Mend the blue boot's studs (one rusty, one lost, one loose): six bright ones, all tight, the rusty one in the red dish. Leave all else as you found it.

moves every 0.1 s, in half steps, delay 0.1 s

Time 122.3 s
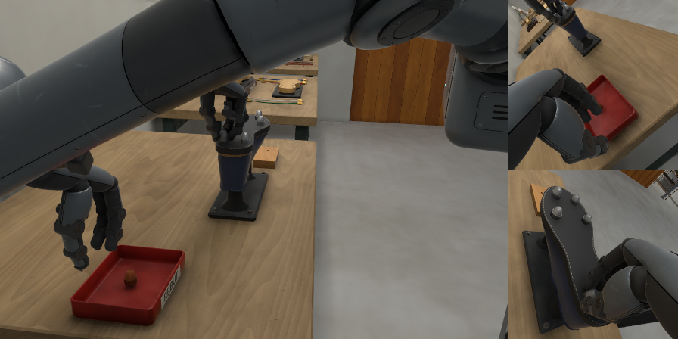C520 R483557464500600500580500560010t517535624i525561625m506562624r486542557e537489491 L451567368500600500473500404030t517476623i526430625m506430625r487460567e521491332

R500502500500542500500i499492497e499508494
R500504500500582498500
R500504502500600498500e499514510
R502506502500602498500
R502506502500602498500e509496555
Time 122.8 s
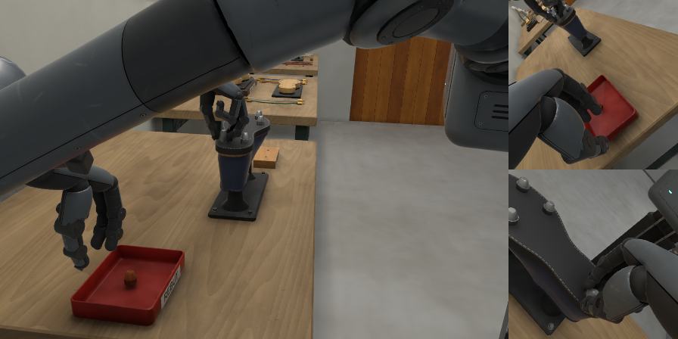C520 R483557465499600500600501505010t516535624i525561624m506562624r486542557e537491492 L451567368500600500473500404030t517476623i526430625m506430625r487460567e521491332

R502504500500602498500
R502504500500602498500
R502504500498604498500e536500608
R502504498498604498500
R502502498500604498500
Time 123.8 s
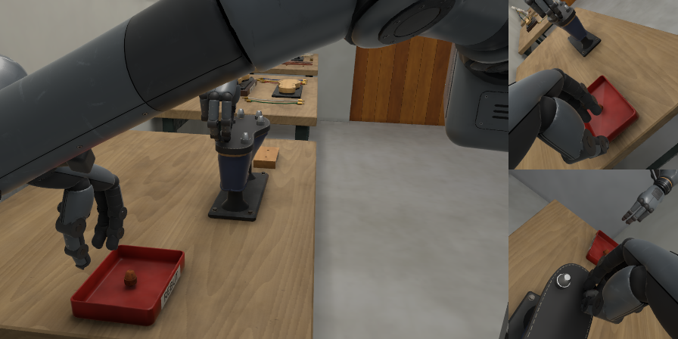C520 R485558465500600501470501405010t517534624i525560624m506561624r486542557e556477531 L451567368500600500473500404030t517476623i526430625m506430625r487460567e521491332

R503510490500586498500
R503512490499582496500t503518494m500495498
R503512494499582496500i500496499
R504512498502576498500
R502510500502548502500
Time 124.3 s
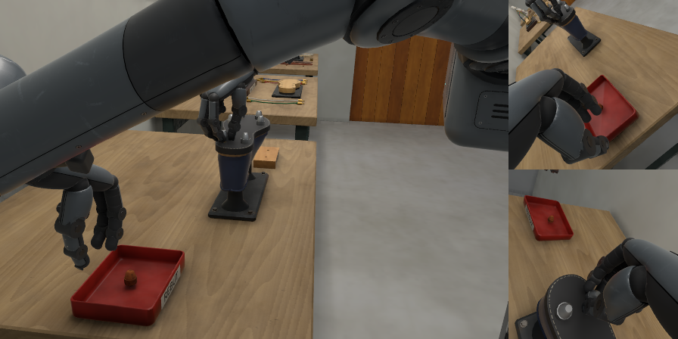C520 R484557464501600499411500455010t514534624i524558624m506562624r486542557e560443493 L451567368500600500473500404030t517476623i526430625m506430625r487460567e521491332

R502510500502518502500
R502510502500504498500t504517495i500494498m500493498 L499500506
hold
L498500500
R502508498
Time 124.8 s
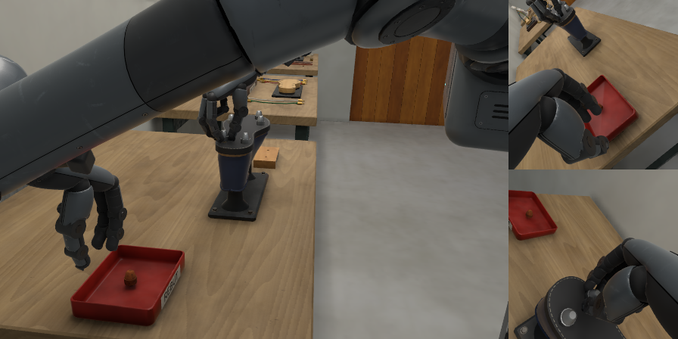C520 R484557464499600500405499468009t515534624i525559624m506562624r486542557e562441474 L451567368500600500473500404030t517476623i526430625m506430625r487460567e521491332

R502502500
R502494500
R502494500500500500500
Rt502512497i500495499m500494498
Rt501513496i500494498m500493497
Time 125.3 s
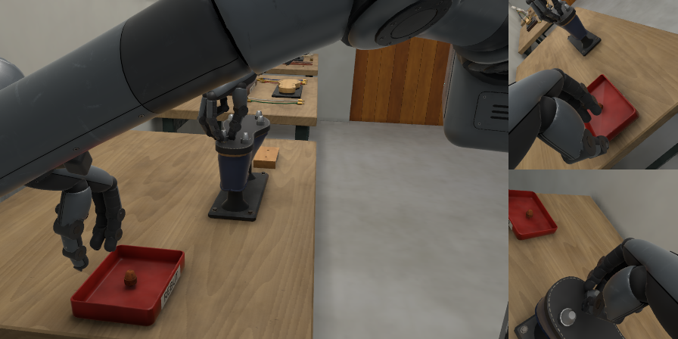C520 R484556464500600500405500468010t515535624i525559624m506563624r486542557e563441475 L451568368500600500473500404030t517476623i526430625m506430625r487460567e521491332

Rt502515496i499493498m500492497
Rt501512497i500494498m500494498
R500502500t501504499i500498499m500498499
R502508500500496500500t500499500i500501500m500501500
R502508498500468500500t500499500i500502500m500502500
R501504496498438498500t500498499i500503500m500502500
R500502502498426500500t501498500i500503500m500502500
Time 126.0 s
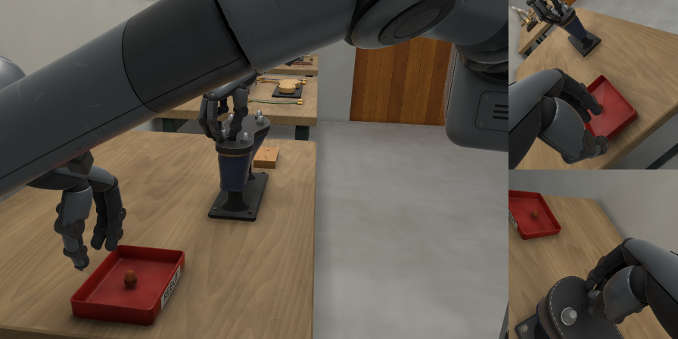C520 R485557463500600500409500459013t514533624i525560624m506565625r486542557e561441481 L451567367500600501473501404030t517476623i526430625m506430625r487460567e521491332

R495498511498430502500t502493499i501506500m500505500r500499502e498616724
R494496513499434504500t501491499i501506500m500505500r500499505e502640675
R493494511499434504500t501491499m500502500r500499505e499636617
R497496508498422502500t501497500m500499500r500499506e486626564
R499498504498402500500t500501500r500499505e463612513
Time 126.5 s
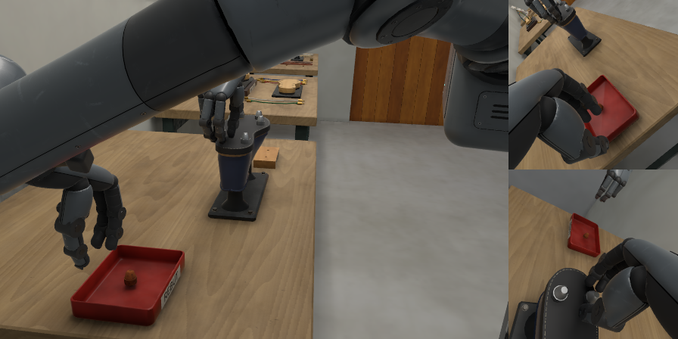C520 R484557464500600501453500412027t516524623i525567624m506570625r487541561e559469530 L451567368500600500473500404030t517476623i526430625m506430625r487460567e521491332

R498500502498390500500r500499504
R496500501498386500500t500502500r500500503e436570438
R498500498500386500500
R499498496500386500500r500500501e441532399
R499500496500386500500e449518387
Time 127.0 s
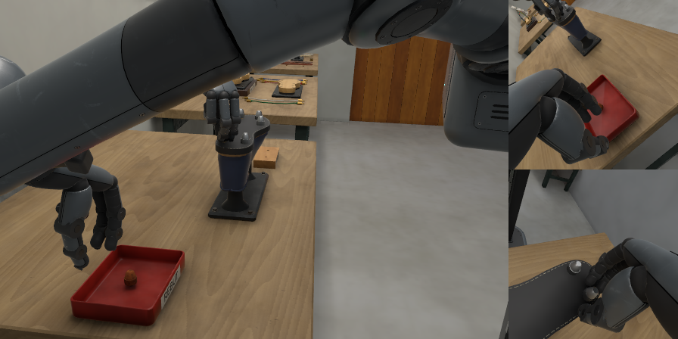C520 R483557465499600500549500413026t517525623i525568624m506568625r487540566e546492522 L451567368500600500473500404030t517476623i526430625m506430625r487460567e521491332

R499500496502386502500e460508388
R499500496502386502500
R499500496502388502500e484498419
R499500496502388502500
R500498498502386504500e497482474
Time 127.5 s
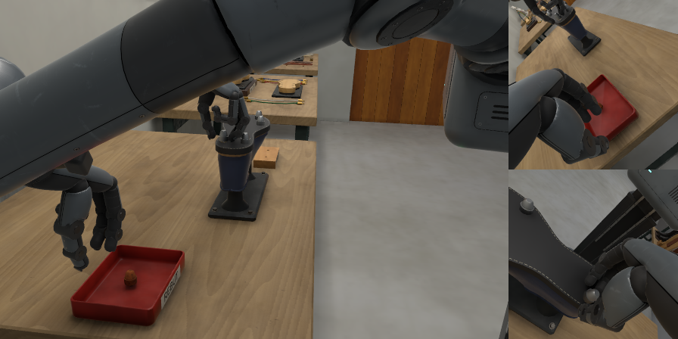C520 R483557465500600498600500501025t517526623i525568624m506566624r487540567e537495496 L451568367500600500473500404030t517476623i526430625m506430625r487460567e521491332

R502502498502414504500
R502504500502460502500
R500506500t500504500i500496500m500495500
hold
Rt500504500m500495500
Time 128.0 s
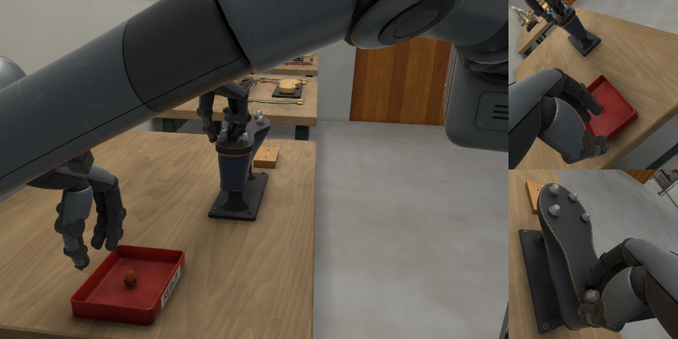C520 R483558465500600499582500558025t517526623i525568624m506567625r487540567e537493494 L451567368500600500473500404030t517476623i526430625m506430625r487460567e521491332

Rt500504500i500501500m500495500
Ri500501500m500495500
Rt500504500m500497500
Rt500502500i500498500m500498499
Rt501508498i500495499m500495498r500500498
R500502498t501514495i499492498m500492496r500500497
Rt501515495i499492498m500491496
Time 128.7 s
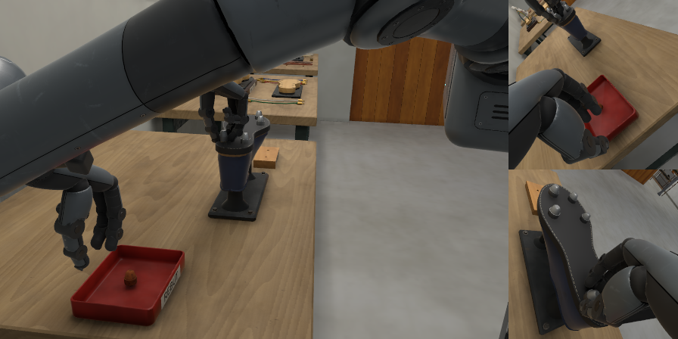C520 R483558465500600500582500557014t517532623i525564624m506561625r487540566e537493493 L451567368500600500473500404030t517476623i526430625m506430625r487460567e521491332

R500500500500528500500t501515495i500494499m500490496r500500497
R500500502500572500500m500489496r500500497e500508498
R500500502500598500500
R500500502500604498500t501512496i500497499m500490496r500500497
R500500502500606498500t501514495i500496498e507498554
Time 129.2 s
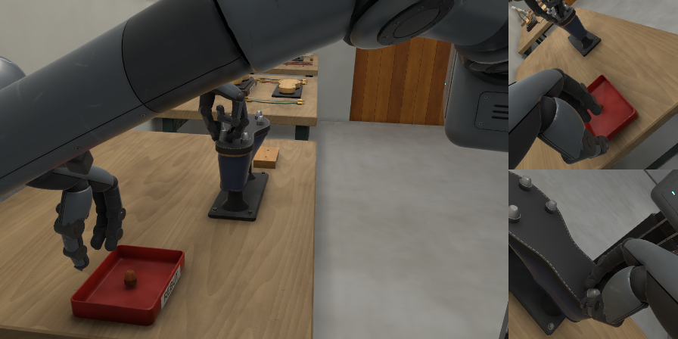C520 R483558465499600500600501506010t517534623i525561624m506561625r487540561e537495494 L451567368500600500473500404030t517476623i526430625m506430625r487460567e521491332

R500500502500606498500r500500497
R500500500500606498500t500513496m500489496r500501497e528486591
R502500500500606500500
R502498500500606500500e549468599
R500500500500606498500r500501499
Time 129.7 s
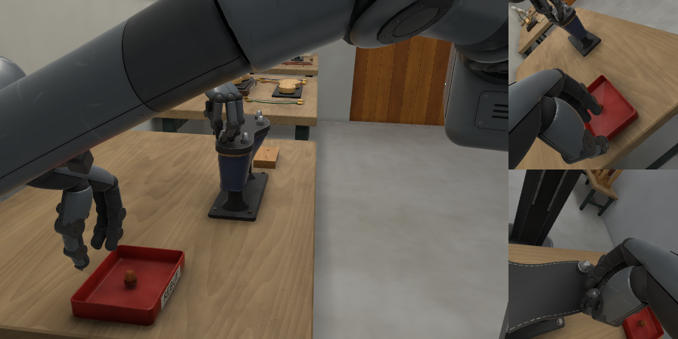C520 R484558465500600501559501420010t517534623i525561623m506561625r487541557e542492515 L451567368500600500473500404030t517476623i526430625m506430625r487460567e521491332

R500500498500606498500e560448573
R500500498500606500500
R500500498500602500500e552412526
R501502496500596500500
R501504492500590500500e519366425
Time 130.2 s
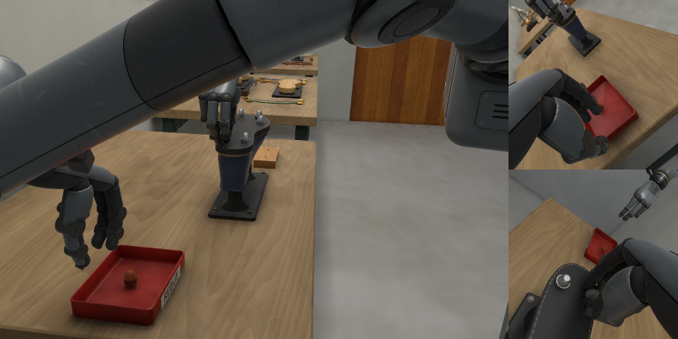C520 R484558465500600501466501406010t517533623i525561623m506560625r487542557e556476531 L451567368500600500473500404030t517476623i526430625m506430625r487460567e521491332

R503508490500584498500e504354358
R505510491499578496500i500498500m500492496r500501500e500370294
R504506498500558498500t502508498i500499500m500496498e503420318
R502504502502528500500t502500500i500501500m500499500r500499500
R502502502t502499500i500502500m500500501r500499500
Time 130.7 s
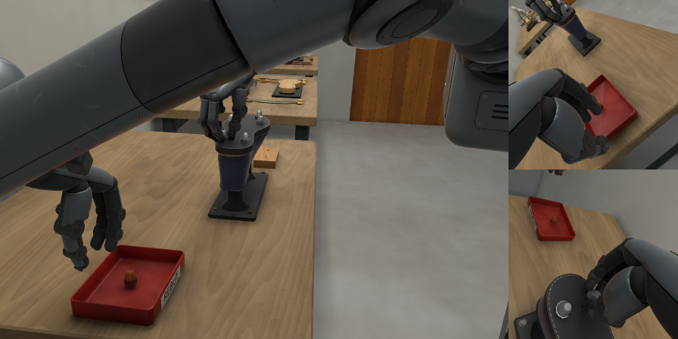C520 R484557464500600499415499447011t514532623i525559623m506561625r486543557e560444496 L451568367500600501473501404030t517476623i526430625m506430625r487460567e521491332

Rt502499500i500503500m500501500
Rt501499500i500504501m500502500
Rt500497500i500504500m500503499
Rt500495500i501507501m500507499r500499504
Rm500507499r500499505
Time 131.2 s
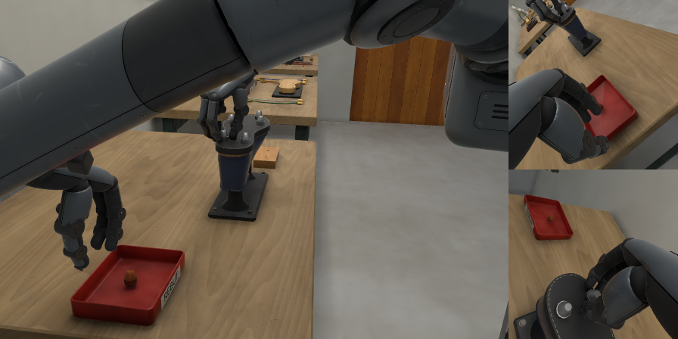C520 R484557464500600500414500448018t516529623i525564623m506563625r487542557e560443492 L451567367500600500473500404030t517476623i526430625m506430625r487460567e521491332

Rt501496500i500503501m500505500r500499505
R502500498500482500500m500501501r500499506
R501498496498454500500t501497501m500499501r500500505
R496494502498436502500r500500504e499612700
R492492517501430504500t500500501m500499500e502646673
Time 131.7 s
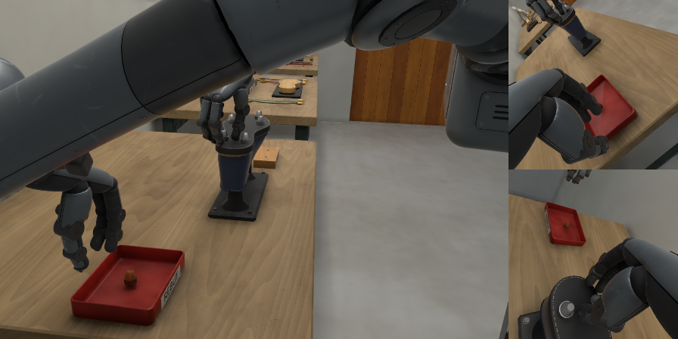C520 R485558462501600500428501430027t517525624i525568624m506569625r487540565e559448507 L451568367500600501473501404030t517476623i526430625m506430625r487460567e521491332

R492492517498424502500t500501500e496646613
R497494508498416500500e481626553
R498496498498406500500e464600505
R498500498498398500500
R498502498498394500500e442562441
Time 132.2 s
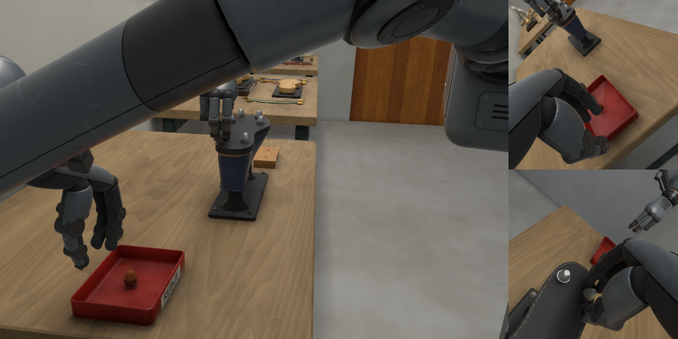C520 R484557465499600501500501400026t517526624i525568624m506568625r487540566e555482532 L451567368500600500473500404030t517476623i526430625m506430625r487460567e521491332

R498502498498394500500 L500500500
R499500496500394500500e439532403 L500500500
R501500494500394500500
R499500492500394502500e458508392
R499502494502392502500e473502399
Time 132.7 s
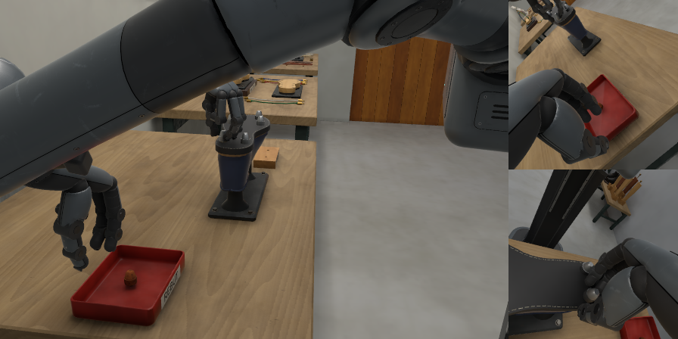C520 R483557466500600499584499446026t517526624i525568624m506568625r487540566e541495512 L451568367500600500473500404030t517476623i526430625m506430625r487460567e521491332

R499500496502392502500
R501500494502394502500e490494439
R501498494502394504500
R501500496502400504500e500476488
R501502496502438502500m500502500
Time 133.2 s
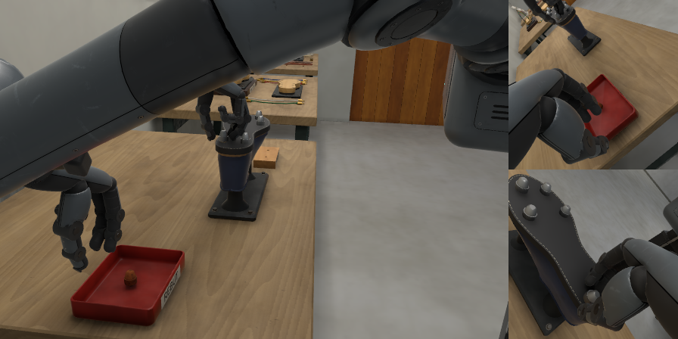C520 R483557465500600499591500541025t517526624i525568624m506567625r487540566e537494494 L451568367500600500473500404030t517476623i526430625m506430625r487460567e521491332

R500506498500478500500t500503500i500498500m500497500
R500506498500496500500t500506500i500496500m500495500
hold
Rt500505500i500496500m500495500
Rt500505500i500501500m500495500
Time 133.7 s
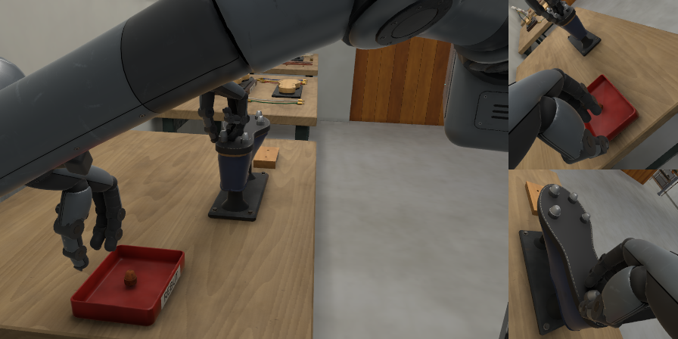C520 R483558465500600500582500557017t517530624i525565625m506563625r487540566e537492493 L451568368500600500473500404030t517476623i526430625m506430625r487460567e521491332

Rt499500500i500501500m500495500
Rt500504499i500498500m500498499
Rt501510497i500495499m500496498r500500498
R500502498t501517494i499491498m500493496r500500497
Rt501517494m500492496
R500500500500508500500t501516494i500494498m500491496r500500497
R500500502500544500500t501515495m500490496r500500497
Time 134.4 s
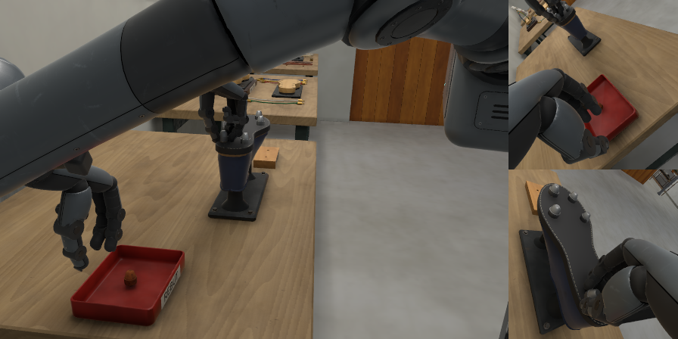C520 R483558465500600500582500557010t517534623i525560624m506561625r487540564e537492493 L451568368500600500473500404030t517476623i526430625m506430625r487460567e521491332

R502500502500584500500t501510497i500498499m500492497
R502500502500602500500r500500497e503506522
R500500502500604498500
R500498502500606498500t500512496i500496499r500501497
R500498502500606498500t500513496m500491497e521490584
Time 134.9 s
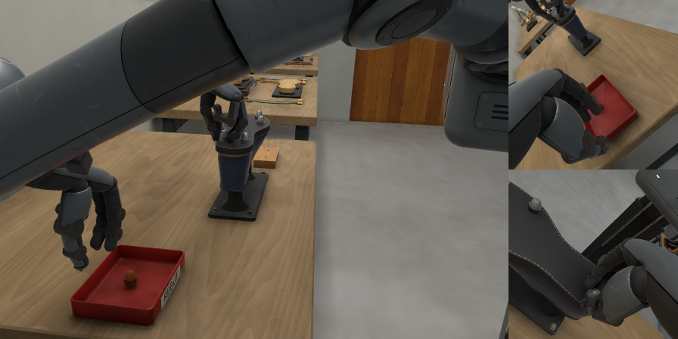C520 R483558465500600500599500489011t518534623i525561623m506562625r487540560e537495497 L451568368500600500473500404030t517476623i526430625m506430625r487460567e521491332

R500498502500606500500t500515495i500494499m500490496r500501498
R500498500500606500500t503516495r500501498e541472598
R502496502500606498500t506516495r500501499
R504498503500606498500t507514495i499491497m500493497r500501499e559454585
R504498501500606500500
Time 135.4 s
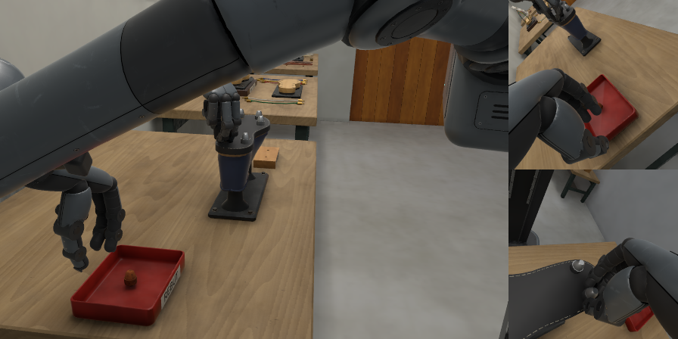C520 R483558465500600501544501410009t515535623i525563625m506558624r487542557e546490521 L451568367500600500473500404030t517476623i526430625m506430625r487460567e521491332

R506498499500604500500e556424543
R506498497500600500500m500496498
R505500493500594500500e532380464
R507502489500586500500
R508506487502580500500
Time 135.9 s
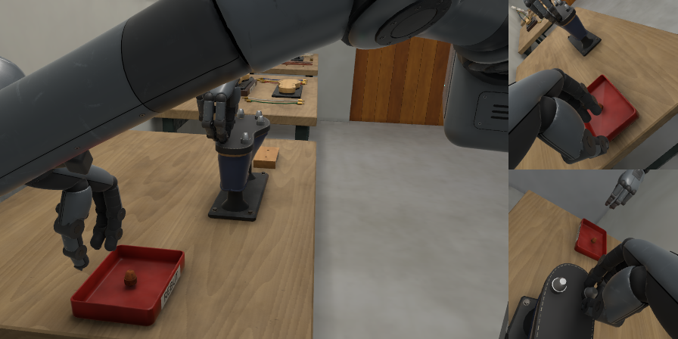C520 R484558465501600500451500413009t516534623i525562624m506557623r486543556e559467528 L451567368500600500473500404030t517476623i526430625m506430625r487460567e521491332

R509506489502572498500t504512497i499494498m500498499
R505502495502544500500t503505500i500499500m500499500 L501502492
R503498496502516502500t502500500i500502500m500499500
Rt503500500i500503501m500501500
Rt503499499i500504500m500501499
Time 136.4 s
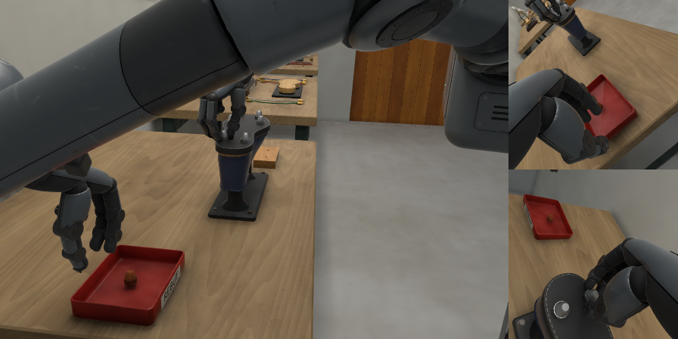C520 R484557464500600500414500449012t513531624i525561624m506558624r486543556e560444494 L451568367500600500473500404030t517476623i526430625m506430625r487460567e521491332

R506500497t502499499i500504500m500502499
Rt501496500i500505500m500507500r500499502 L500500498
Rt501495500i500503500m500508500r500499505 L500500500
R502500502500494500500t501496501m500508501r500497506
R502498500500470500500m500503500r500498506
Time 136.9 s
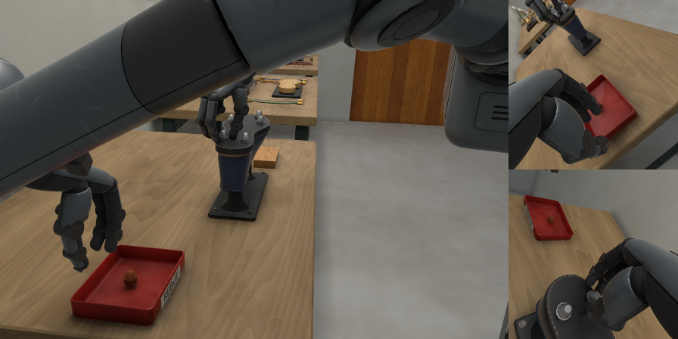C520 R484557464500600500414500448022t516528623i525567624m506565624r487542558e560443493 L451568367500600500473500404030t517476623i526430625m506430625r487460567e521491332

R502498500500444500500r500499505
R497494508500434502500m500499500r500500504e500624690
R494494517499428504500e501644647
R496494513498420502500e489638586
R499496506498412502500r500500501e474616534
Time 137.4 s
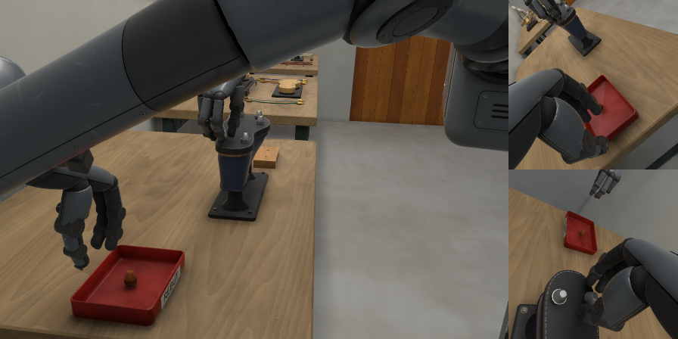C520 R484557464500600500449500414026t516525624i525567624m506568624r487540566e559466529 L451567368500600500473500404030t517476623i526430625m506430625r487460567e521491332

R498498500498402502500
R498500498498396500500e442574455
R500502498500394500500
R500502498500392500500e438540411
R499502496500392500500
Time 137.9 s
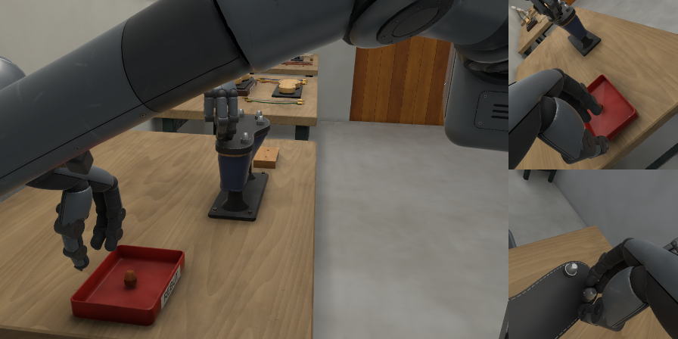C520 R484557466499600500537500407026t516525624i525567624m506568624r487540567e548490525 L451568368500600500473500404030t517476623i526430625m506430625r487460567e521491332

R499500494500394500500e452514391
R499502496502394502500
R499502496502392504500e476502408
R501502496502392502500
R499498496502394502500e493492448
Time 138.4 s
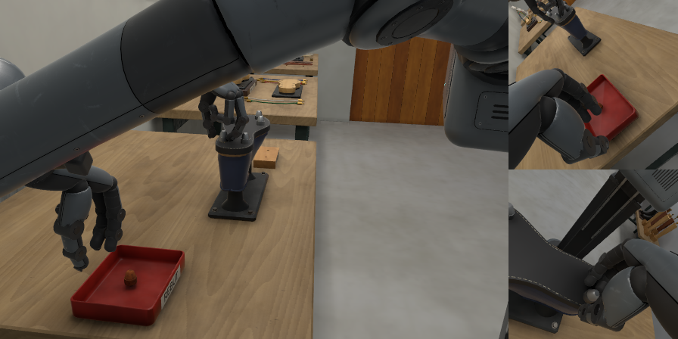C520 R483557465500600499598500481026t516525624i525567624m506568624r487540567e537495500 L451568367500600500473500404030t517476623i526430625m506430625r487460567e521491332

R499500496502394504500
R502502498502412504500m500503501e499480492
R502504498502454502500
R500506498t500506500i500497500m500496500
R500504498m500495500
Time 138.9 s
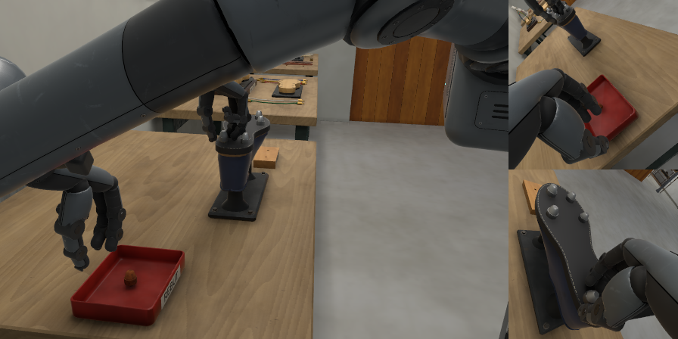C520 R483557465500600499582500557026t516525624i525567624m506568624r487540567e537492494 L451567368500600500473500404030t517476623i526430625m506430625r487460567e521491332

Rm500495500
Rt500505500i500502500m500495500
Rt500505500m500495500
Rt501500500m500495500
Rt501505498i500498500m500498499
Rt501512496i499494499m500495497r500500497
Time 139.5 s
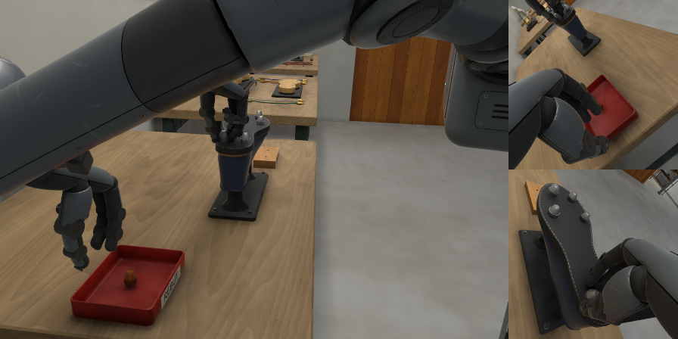C520 R483558465500600500582500557017t517531624i525568624m506561625r487540567e537492493 L451568368500600500473500404030t517476623i526430625m506430625r487460567e521491332

Rt501516495i499492499m500494497
Rm500494497r500500497
R500500502500520500500t501515495m500492496r500500497
R502500504500562500500i500497499m500491496r500500497
R502500504500594498500t502515495i500496499m500490496r500500497
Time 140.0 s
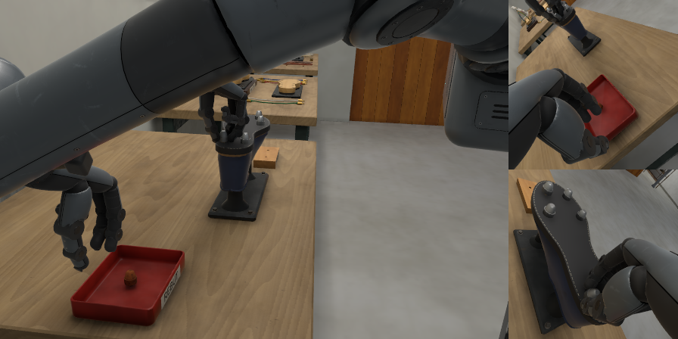C520 R483558464500600500589500546011t517534623i525561624m506562624r487540563e537493493 L451568367500600500473500404030t517476623i526430625m506430625r487460567e521491332

R502500504500604498500r500500497e504506528
R502498502500604498500
R502498502500604498500t501515495r500501497e515492571
R502498502500606498500
R502496500500606500500e537474598
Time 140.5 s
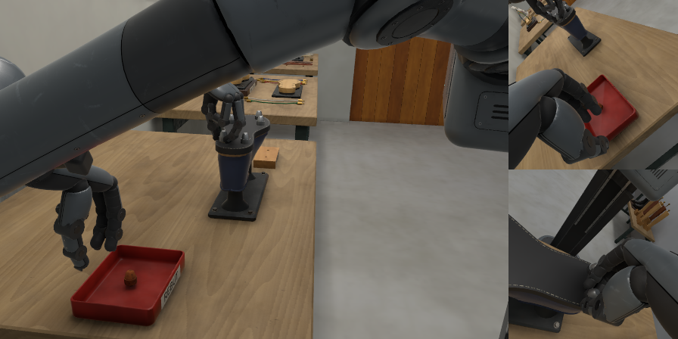C520 R483558465500600500588500452011t516534623i525562624m506562625r487541558e538494503 L451567368500600500473500404030t517476623i526430625m506430625r487460567e521491332

R502496502500606500500
R504496501500606498500t507516495i500494498m500492497r500501499e556462592
R506496501500606498500
R506496499500606500500e558436559
R506498497500602500500
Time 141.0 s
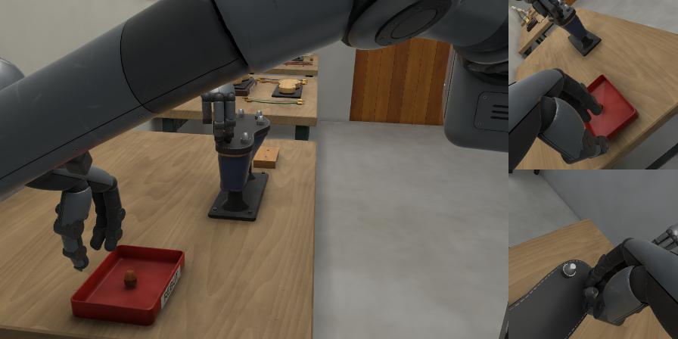C520 R484558465501600501506501400010t515535623i525564624m506559624r487542557e551486527 L451568368500600500473500404030t517476623i526430625m506430625r487460567e521491332

R505498493500596500500t504514495i499492497m500494497r500501500e539396493
R507500489500590500500
R506504487500584500500
R508506487500578498500
R507504493502562500500t504509498i500498500m500497499 L501502494
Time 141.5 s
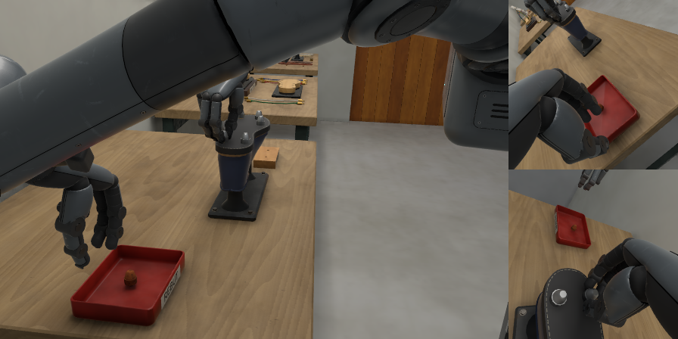C520 R484558465501600499428500431010t513534623i525561623m506559624r486543557e559456519 L451567368500600500473500404030t517476623i526430625m506430625r487460567e521491332

R505500495502532502500t503501500i500501500m500499500 L501502492
R503498496t502499500i500502500m500501500
Rt502499500i500503500
Rt502500500i500504501m500502500
Rt502499500i500504501m500502500 L500498500
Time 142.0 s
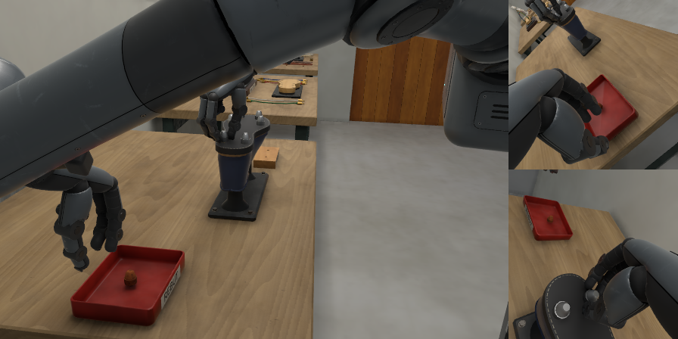C520 R484557464500600499414499448015t513531623i525563623m506561624r486543557e560443494 L451568368500600500473500404030t517476623i526430625m506430625r487460567e521491332

R504500498502500500500t502495500i500505501m500506500r500499503 L500500500
Rt503494500i500503500m500507499r500498506
Ri500501500m500506500r500497507
Rt501498500m500502500r500499506
Rr500500504
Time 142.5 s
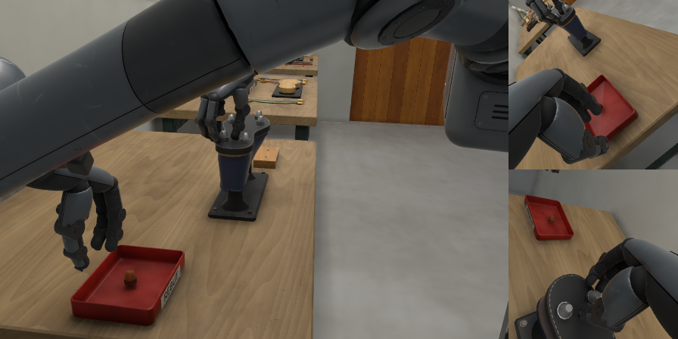C520 R484557464500600500415500448027t517525623i525568624m506569624r487540563e560443493 L451568368500600500473500404030t517476623i526430625m506430625r487460567e521491332

R500498502r500500503
hold
R500500502
hold
hold
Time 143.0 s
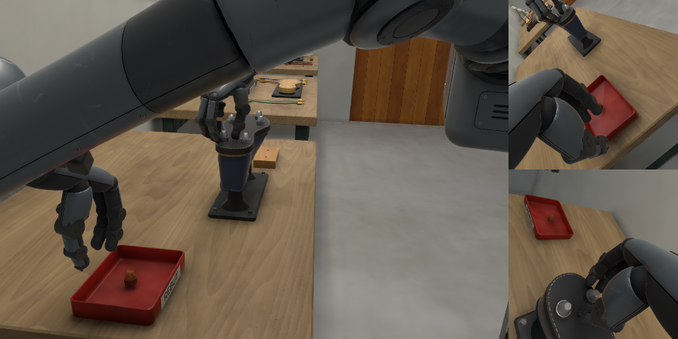C520 R484557464500600500415500448026t517525623i525568624m506568624r487540566e561443493 L451568368500600500473500404030t517476623i526430625m506430625r487460567e521491332

R502498498500470500500
R501496496500442500500e498584688
R495494509498432502500e503630695
R492494517499426504500e501650649
R494494515498420502500e491640590
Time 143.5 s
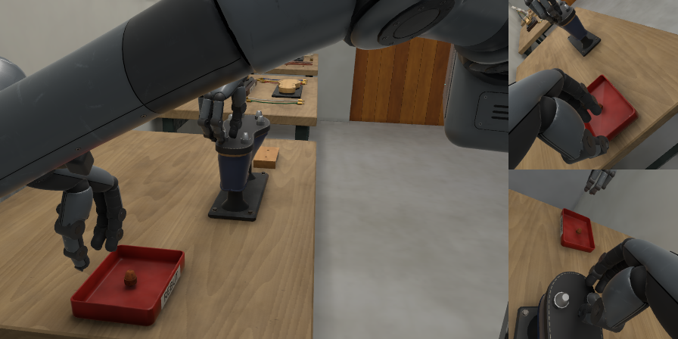C520 R485557464500600501443501418026t517525623i525568624m506568624r487540566e560458522 L451567368500600500473500404030t517476623i526430625m506430625r487460567e521491332

R497496506498414500500e474614532
R498498498498404500500 L499502494
R500500498498396500500e444572457
R500500500498394500500
R498500498498394500500e439542413
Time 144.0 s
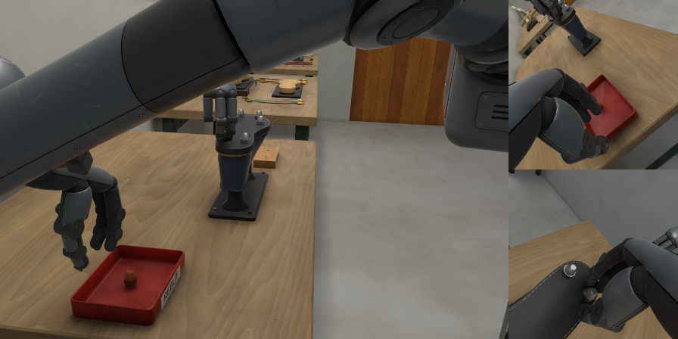C520 R484557466499600500528500404026t517525623i525568624m506568624r487540566e551487529 L451567368500600500473500404030t517476623i526430625m506430625r487460567e521491332

R499502496500394500500
R499502494502394502500e452516395
R499502494502394502500e464500394
R499502496502394502500
R499502496502394502500
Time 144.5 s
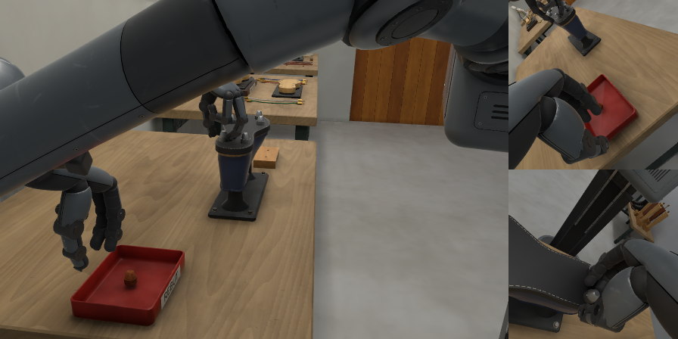C520 R483557466500600499596500471026t517525623i525568624m506568624r487540566e539494504 L451568367500600500473500404030t517476623i526430625m506430625r487460567e521491332

R499500496502392502500e493492448
R502500498502394502500m500502501
R502502498502414502500m500503501e501482492
R502504498500456502500
R500506498500486502500t500505500i500496500m500495500
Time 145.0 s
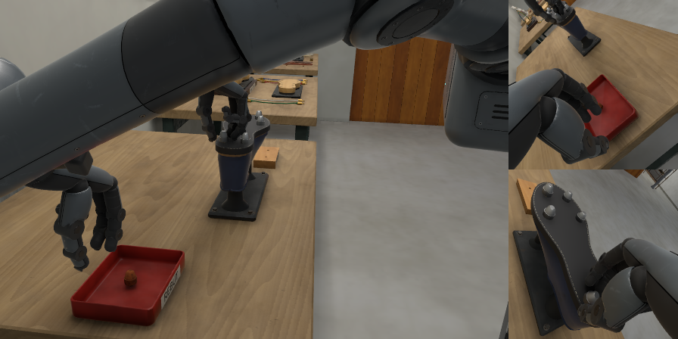C520 R483557465500600500583500556026t517525623i525568624m506568624r487540566e537493494 L451568367500600500473500404030t517476623i526430625m506430625r487460567e521491332

Rm500495500
Rm500495500
Rt500504500i500501500m500495500
Rm500495500
Rt500499500m500495500
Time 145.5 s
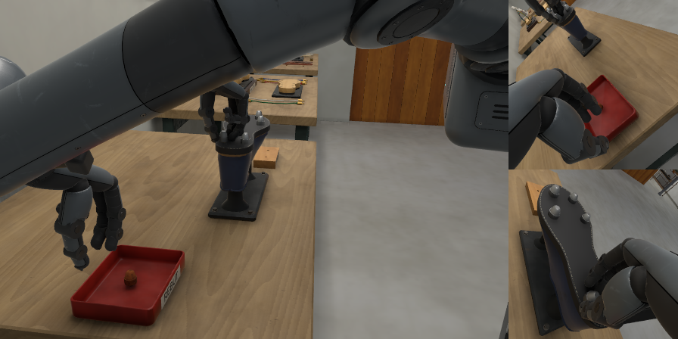C520 R483558465500600500582500558017t517530624i525566625m506562625r487540566e537493494 L451567368500600500473500404030t517476623i526430625m506430625r487460567e521491332

Rt500501500i500499500m500499500 L500500500
R500502498t501508498i500496499m500496498r500500498
Rt501515496i499493499m500494497r500500497
Rt502517495i499492498m500492496
R500500500500522500500m500491496r500500497
R501500504500562500500i500496499m500490496r500500497
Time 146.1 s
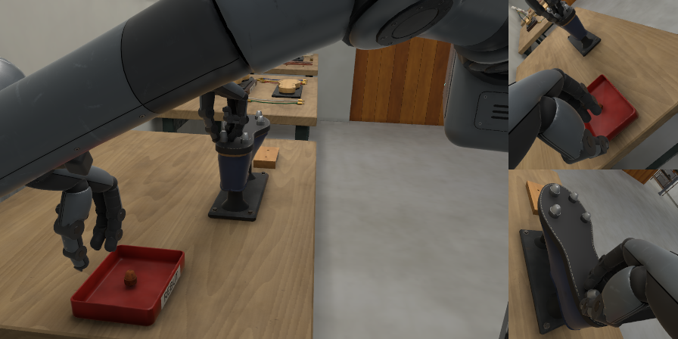C520 R483558465500600500583500556011t517534623i525560623m506561625r487540564e537493494 L451568367500600500473500404030t517476623i526430625m506430625r487460567e521491332

R501500504500594498500t500514496e501512506
R501500504500604498500r500500497
R501500504502606498500
R500498502502606498500e517492570
R500498502500606500500m500489496r500501498
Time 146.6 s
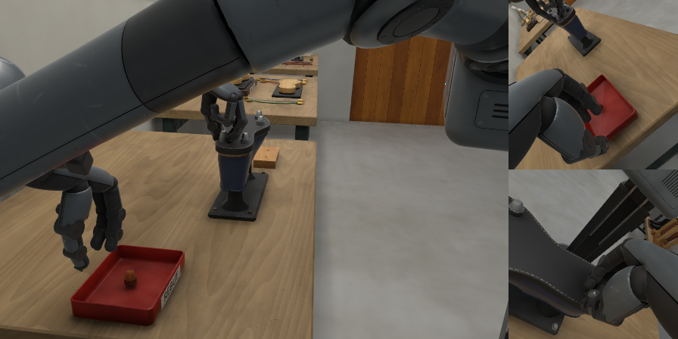C520 R483558465500600500596500471010t517534623i525560623m506561625r487540560e537495499 L451568367500600500473500404030t517476623i526430625m506430625r487460567e521491332

R500498502500606500500e539478600
R500498502498606500500e547468597
R500498502500608500500t501512496m500488495r500501498
R500496500500608498500e560452579
R498498500500606500500
